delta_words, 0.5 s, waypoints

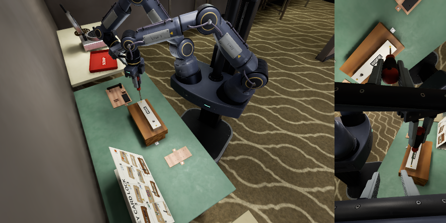R -208 530 809, 67 54 -52, -62 0 -79, 41. L -157 551 661, 0 100 0, 36 0 93, 26. Base. Camera 783, -1 76 65, 100 1 0

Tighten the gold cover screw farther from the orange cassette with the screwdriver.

R right 0 tipaway 0 L left 1 down 6 near 1 tipaway 0 close 25 B500500500
